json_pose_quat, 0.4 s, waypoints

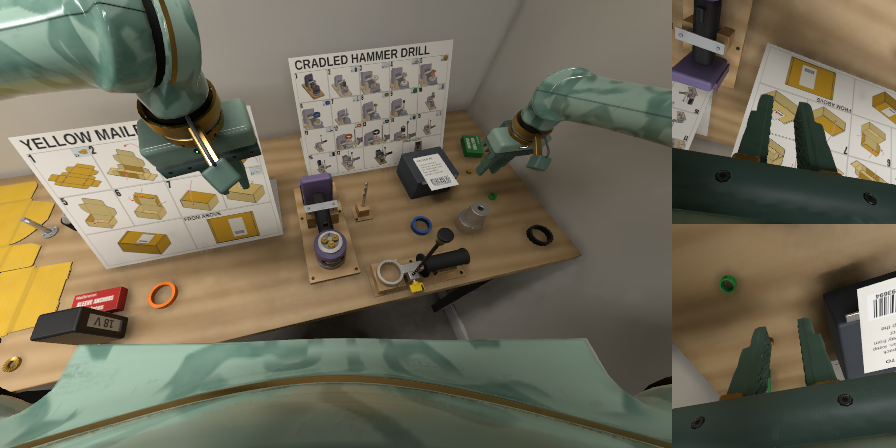R 538 -383 107, 14 2 -99, -16 99 0, 25. L 357 151 273, 17 5 -98, -33 94 -1, 20. Base. Camera 115 -1 555, 51 -1 -86, -1 -100 0
{"right": {"position": [0.538, -0.383, 0.107], "rotation": [0.069, -0.078, 0.995, 0.005], "gripper": 0.025}, "left": {"position": [0.357, 0.151, 0.273], "rotation": [0.090, -0.169, 0.981, 0.011], "gripper": 0.020}, "base": [0.000, 0.000, 0.000]}

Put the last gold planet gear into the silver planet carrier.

{"right": {"position": [0.610, -0.404, 0.051], "rotation": [0.107, -0.105, 0.989, 0.009]}, "left": {"position": [0.372, 0.293, 0.298], "rotation": [0.127, -0.232, 0.964, 0.029]}}
